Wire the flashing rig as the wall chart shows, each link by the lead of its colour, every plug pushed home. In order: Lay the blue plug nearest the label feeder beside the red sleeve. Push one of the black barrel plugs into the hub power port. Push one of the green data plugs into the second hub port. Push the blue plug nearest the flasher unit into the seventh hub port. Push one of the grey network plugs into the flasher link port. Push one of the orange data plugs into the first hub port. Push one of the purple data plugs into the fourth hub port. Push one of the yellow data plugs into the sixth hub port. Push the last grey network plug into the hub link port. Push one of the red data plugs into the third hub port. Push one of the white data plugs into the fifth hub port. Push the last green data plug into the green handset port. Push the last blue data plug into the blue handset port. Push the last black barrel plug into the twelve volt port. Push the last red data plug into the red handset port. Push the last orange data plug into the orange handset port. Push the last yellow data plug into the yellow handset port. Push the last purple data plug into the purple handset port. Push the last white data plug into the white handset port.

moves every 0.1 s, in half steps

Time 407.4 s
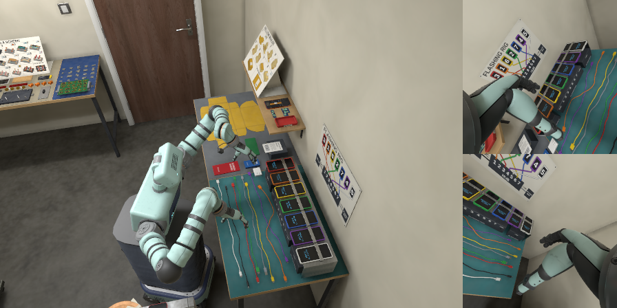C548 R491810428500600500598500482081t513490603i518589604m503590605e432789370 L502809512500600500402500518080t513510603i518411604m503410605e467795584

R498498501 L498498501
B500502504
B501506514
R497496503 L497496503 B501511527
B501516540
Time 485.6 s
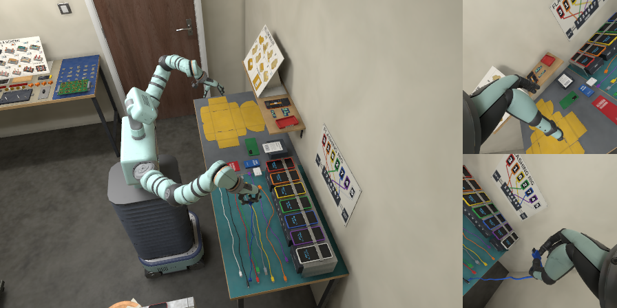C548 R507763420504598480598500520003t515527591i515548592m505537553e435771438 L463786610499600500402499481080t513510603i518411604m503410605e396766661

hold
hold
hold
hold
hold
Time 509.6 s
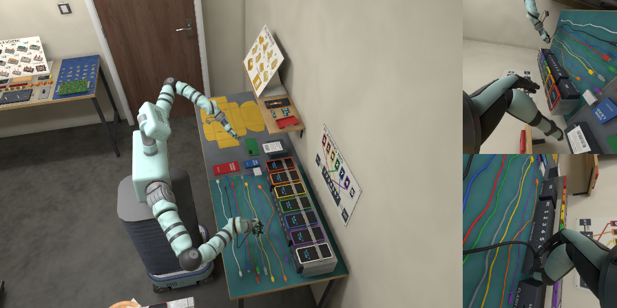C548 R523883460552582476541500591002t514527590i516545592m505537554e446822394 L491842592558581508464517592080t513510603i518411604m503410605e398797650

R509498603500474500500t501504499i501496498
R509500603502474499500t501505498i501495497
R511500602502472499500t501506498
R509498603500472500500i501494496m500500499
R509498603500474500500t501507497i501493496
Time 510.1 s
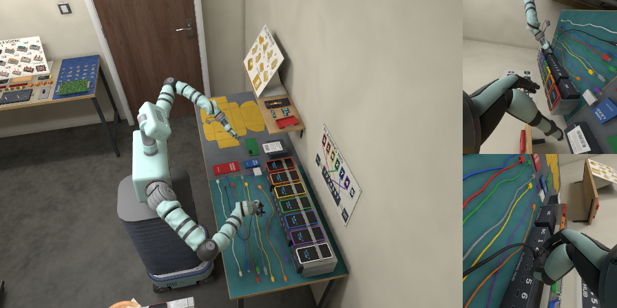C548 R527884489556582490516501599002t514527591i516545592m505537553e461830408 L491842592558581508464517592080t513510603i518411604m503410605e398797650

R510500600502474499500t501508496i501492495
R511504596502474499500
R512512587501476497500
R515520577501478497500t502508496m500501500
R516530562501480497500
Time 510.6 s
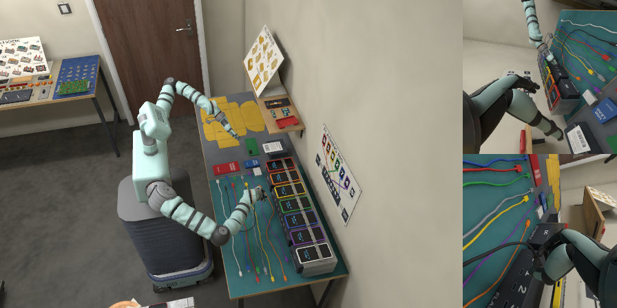C548 R531888515558582504493500600002t515527590i516545592m505538553e474834427 L491842592558581508464517592080t513510603i518411604m503410605e398797650

R517538549501482496500
R519540536501484496500
R518540526501488497500
R514530516501494497500
R511520507501496497500e504506524
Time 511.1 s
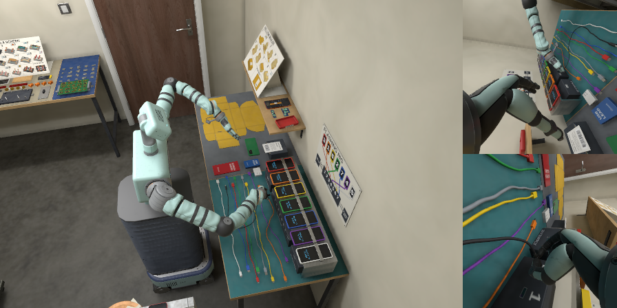C548 R536899524559580511481500598002t515527590i516545592m505538553e478837439 L491842592559581508464517592080t513510603i518411604m503410605e398797650

R507514502t500507497i501493496
R502506499t500505498i501495497
Rt500504499i501496498
Rm500499501
Rt501504498
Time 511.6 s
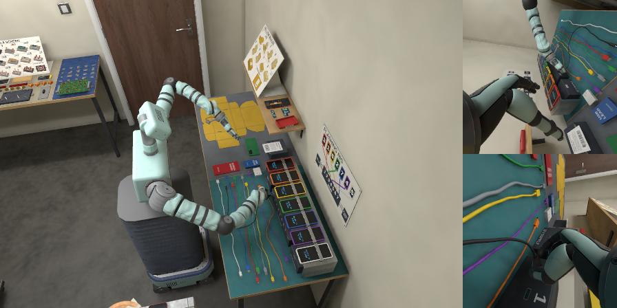C548 R537901524559580512480500598002t515527591i516545592m505538553e478837441 L490842592559581508464517592080t513510603i518411604m503410605e398797650

R497498499
hold
R497496499499502503500
R497496499498502507500
R495498498498502511500
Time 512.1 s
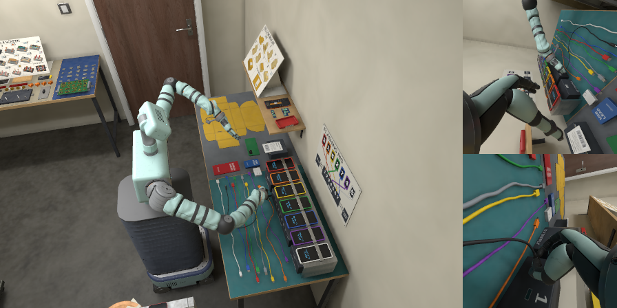C548 R537901524556582510482500598002t515527591i516545592m505537554e478837442 L490842592559581508464517592080t513510603i518411604m503410605e398797650

R495498498497502516500
R496498499496502514500
R496498499497502510500
R496496499498500507500
R497496499
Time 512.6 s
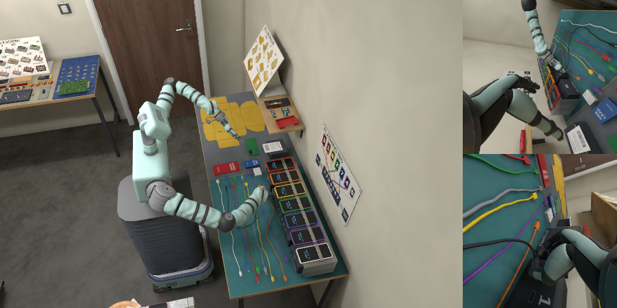C548 R536902524548588508483501598002t515527591i516545592m505537554e479836444 L490842592559581508464517592080t513510603i518411604m503410605e398797650

hold
hold
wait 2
R499496496
R498496494
R497498497
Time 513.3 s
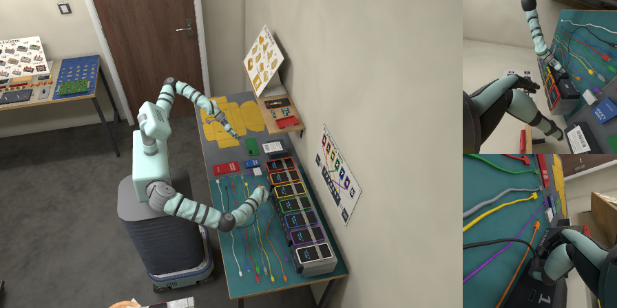C548 R536902523547588508483501598002t515527591i516545592m505537554e479836444 L490842592559581508464517592080t513510603i518411604m503410605e398797650

hold
hold
R500496500
R501494502501500497500
R501494502
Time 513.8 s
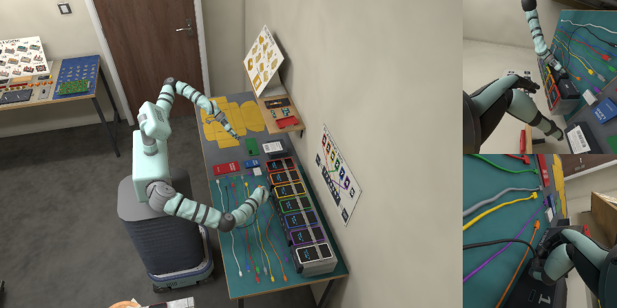C548 R537901524548587508483500598002t515527591i516545592m505537554e479837444 L490842592559581508464517592080t513510603i518411604m503410605e398797650

R502496499
R504496499
R504496499497496499500
R504496499496492499500
R503496501497492499500i501495497m500500501
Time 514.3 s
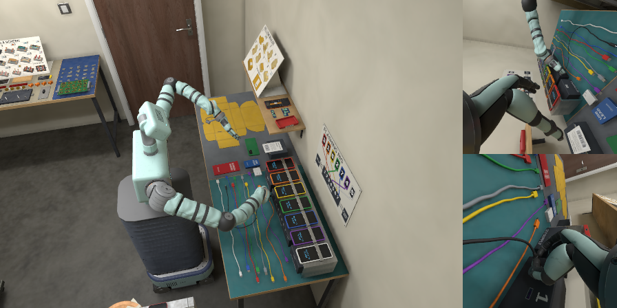C548 R538901524548587508479502598002t516527590i516545592m505537554e479837446 L490842592559581508464517592080t513510603i518411604m503410605e398797650

Rt500505498
R500498500500498500500t499506497i501494496m500500499
Rt499507497
R499496498t500508497i501493496m500501499
Rt500509496i501492495m500501499
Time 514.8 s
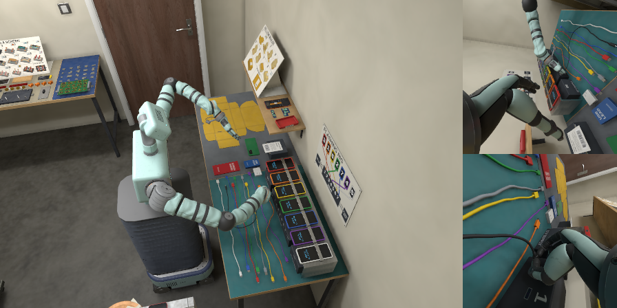C548 R538901524548587509477503597002t516527590i517544592m505537553e479837446 L490842592559581508464517592080t513510603i518411604m503410605e398797650

hold
hold
hold
R502496499497498499500t501514493i502489492m500500501
R504496499497494499500t501518490i503485489
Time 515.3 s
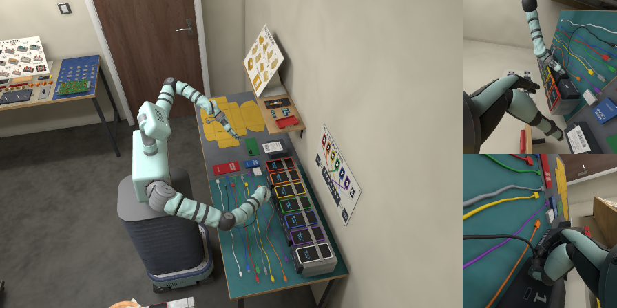C548 R538901524548587509477503597002t516526591i516544592m505538553e479837447 L490842592559581508464517592080t513510603i518411604m503410605e398797650

R504496501497492499500t501519489
R504496501497494499500i503484488
R504496501t501520489m500500499
R507498502500498500500
hold
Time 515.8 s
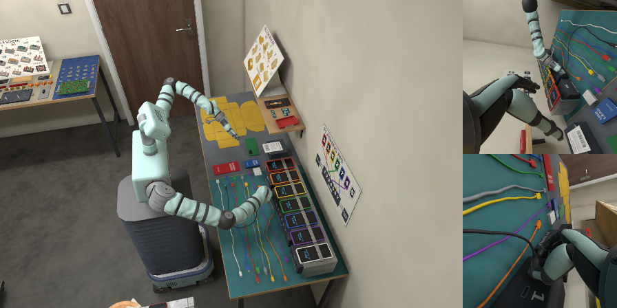C548 R539901524548587509472505596002t517527591i516544592m505538553e479838449 L490842592559581508464517592080t513510603i518411604m503410605e398797650

R507496502
hold
hold
hold
hold
R507498502
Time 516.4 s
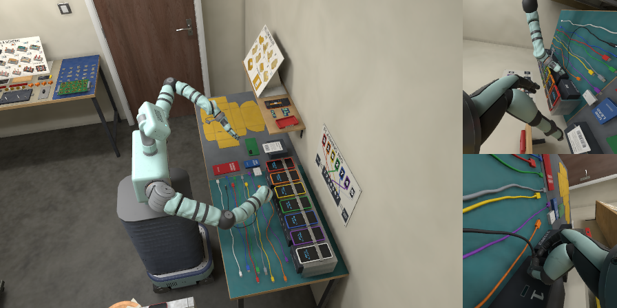C548 R539901524548587510472505596002t517527591i516544592m505538553e479838449 L490842592559581508464517592080t513510603i518411604m503410605e398797650

hold
R508496504
R508496504
R507496502t498520488i503484489
R505496502
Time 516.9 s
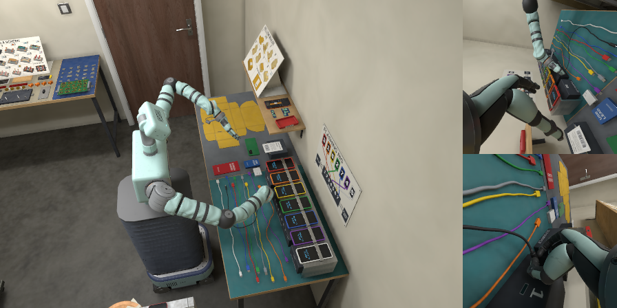C548 R541901524548587509472505596002t518527591i516544592m505538553e480838450 L490842592559581508464517592080t513510603i518411604m503410605e398797650

R505496502
hold
hold
hold
R500498500
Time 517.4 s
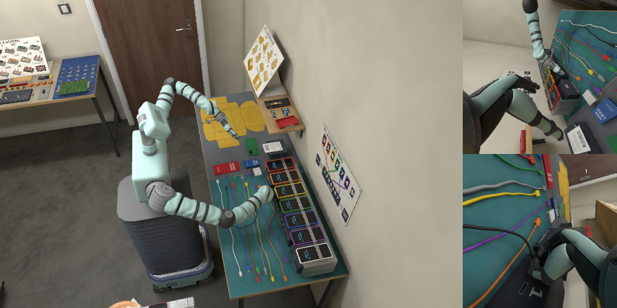C548 R541901524548587509472505596001t516527591i516544592m505538553e480838450 L490842592559581508464517592080t513510603i518411604m503410605e398797650

R496498499
R489498500
R483498500
R480498497
R478498497i504484486
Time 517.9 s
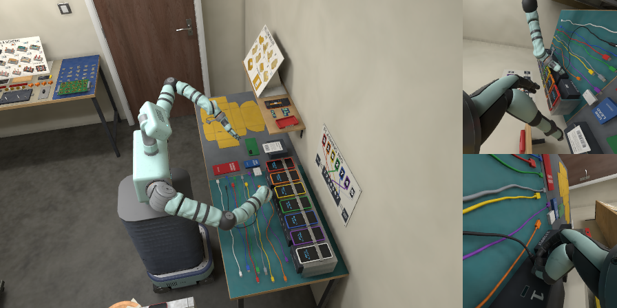C548 R538901524548587510472505596000t513533588i517540590m505538552e479838448 L491842592558581508464517592080t513510603i518411604m503410605e398797650

R480498497t505517491i504484486
R486496496t504513494i502489492
Rt504512495i502491493
R497498499t504513493i503489491
Rt504514492i503488490
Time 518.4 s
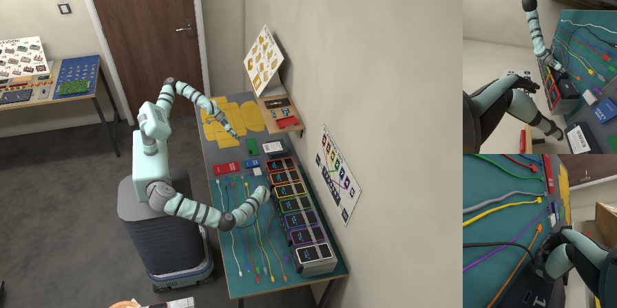C548 R536901524548587510472505596000t513534589i516540591m505538552e479837446 L491842592558581508464517592080t513510603i518411604m503410605e398797650

Rt504515491i503487489
hold
Rt504514492i503488490
Rt504510495i502491493m500500498
Rt503506497i501495496
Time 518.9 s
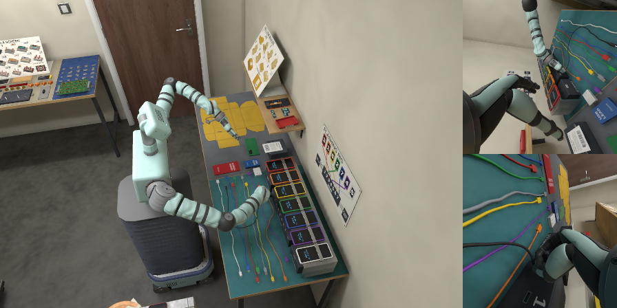C548 R536901524548587510472505596000t512534589i516540591m505538552e479837446 L490842592559581508464517592080t513510603i518411604m503410605e398797650

Rt503501499i501499498
R495496498t502499500i500502500m500501499
Rt502496500i500505500m500500502
Rt501492501i499510501m500500506
R499498498t500491501i498512500m500498510
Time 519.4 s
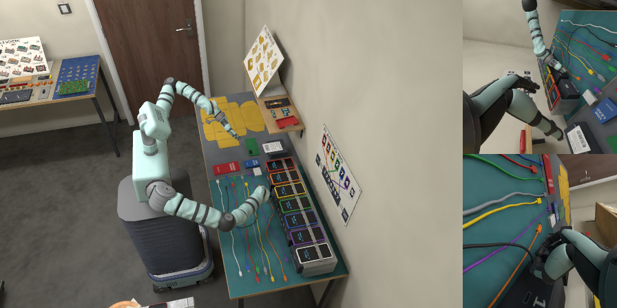C548 R536901524548587510472505596002t514529590i516548592m506538554e479837445 L490842592559581508464517592080t513510603i518411604m503410605e398797650

Rm500499507
Rt500497500i499504500m500500505
Rm500500503
hold
hold
R501498496507500489500t500501500
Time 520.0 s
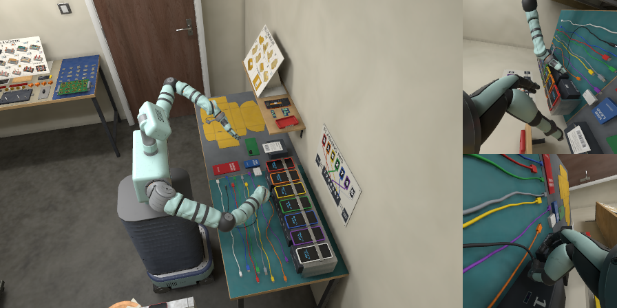C548 R536901524548587510472505596009t514524590i515554592m505537562e479837445 L490842592559581508464517592080t513510603i518411604m503410605e398797650

R506500494512500479500i499499500
R507502491515502476500
R507502491513502476500i500499500
R502500495507500485500
hold
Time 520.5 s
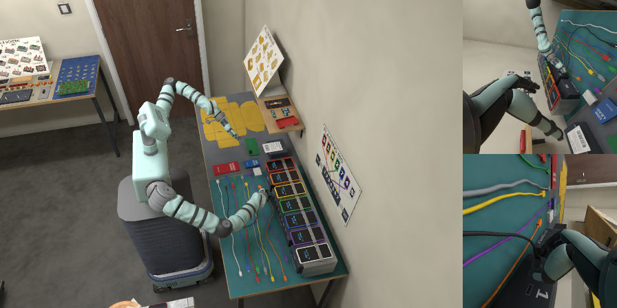C548 R538902523563575518473500596007t514525590i515554592m506537562e475842440 L490842592559581508464517592080t513510603i518411604m503410605e398797650

hold
Rt500502500i500497500
Rt500504500i500495500
hold
Ri500495500
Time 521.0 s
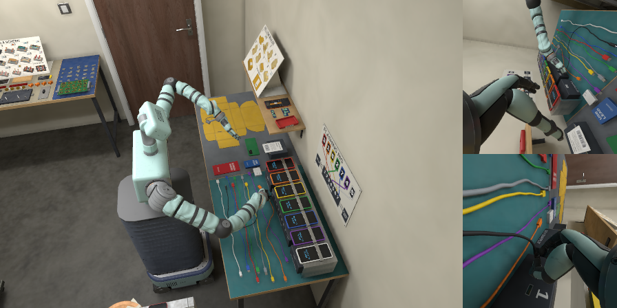C548 R538902523564575518473500596002t514528590i515549592m506537562e475843440 L490842592559581508464517592080t513510603i518411604m503410605e398797650

Rt500502500i500495500
Rt500502501i500499500
Rt500500499i500497498
R499498498t501506497i502492496m500500498
Rt502511493i503488492m500500497
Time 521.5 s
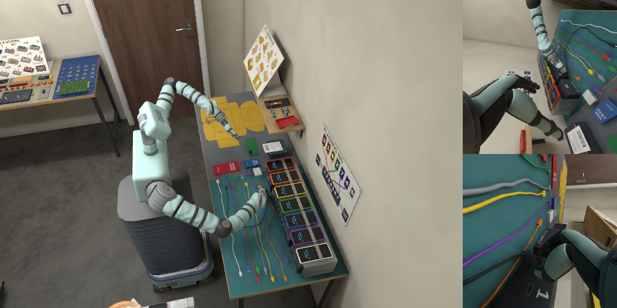C548 R539902523564575518473500596000t515532589i517542590m506537561e475843440 L490842592559581508464517592080t513510603i518411604m503410605e398797650

Rt500503501i500498501m500500501
Rt499502502
Rt500502502
Rt500504500
Rt501502499i501497499m500500499
Rt501502498i501496498m500500498
Rm500500497
Ri500497498m500500497
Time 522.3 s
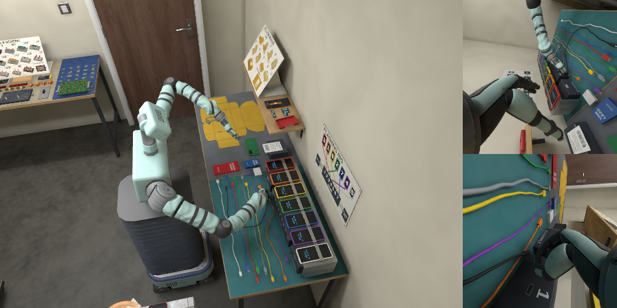C548 R539902523564575518473500596000t515533590i517542592m506537560e475843440 L490842592559581508464517592080t513510603i518411604m503410605e398797650

R496496499
R496496501m500500498
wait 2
Rt500502499i500498499
hold
Ri500499499
R498498501497500499500
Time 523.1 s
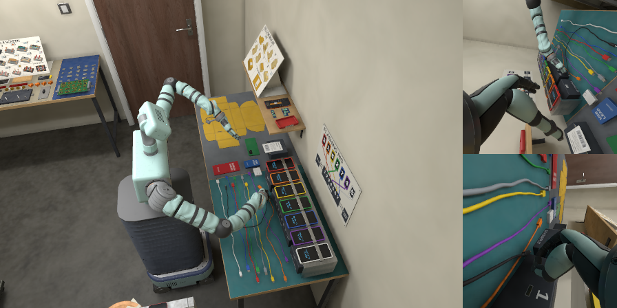C548 R538902523564575518473500596000t514533590i516542591m506537558e475843440 L490842592559581508464517592080t513510603i518411604m503410605e398797650

R501498504
R501496504496500499500
R501496502495500498500
R500498500496500499500
R500496500496500499500
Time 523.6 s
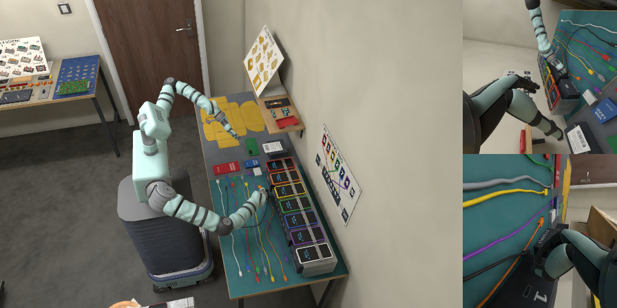C548 R539902524564575515473504596000t514533590i516542591m506537558e476842443 L490842592559581508464517592080t513510603i518411604m503410605e398797650

R502496499
R502496499497500499500
Ri501499499
R500496500
R502496499
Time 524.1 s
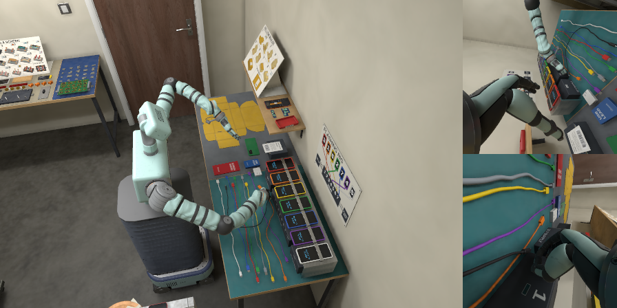C548 R540902524565575513473507596000t514533590i517543591m506537558e477841444 L490842592559581508464517592080t513510603i518411604m503410605e398797650

hold
R500496500
Ri500498499
R499498498
hold
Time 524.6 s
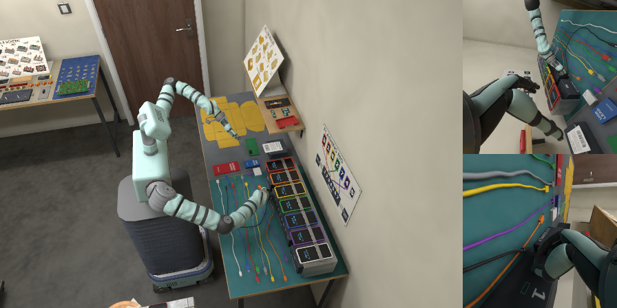C548 R541902524565575513473507596000t514533590i517543591m506537558e477841444 L490842592559581508464517592080t513510603i518411604m503410605e398797650

hold
hold
R495498493500492500500t500501499i500499499
R492498488502484499500t500499500i500502500m500500502
R490500484503478501500t500496500i499506501m500500504
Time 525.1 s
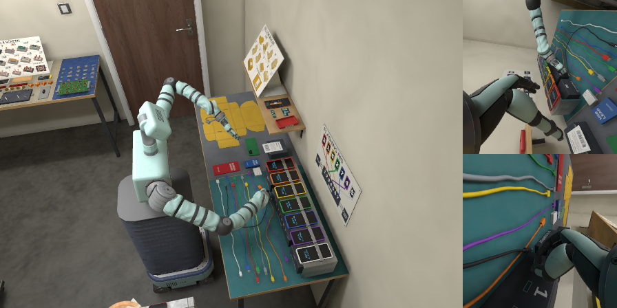C548 R540903523563575519465506594000t514533590i517544591m506537559e476842443 L490842592559581508464518592080t513510603i518411604m503410605e398797650

R490502483503472503500t500497500m500500505
R490502483504470501500t500495500i498507500
R490504483504470501500t500498500i499503500
R490504483504470501500t500497500i499504500
R490502483504470501500
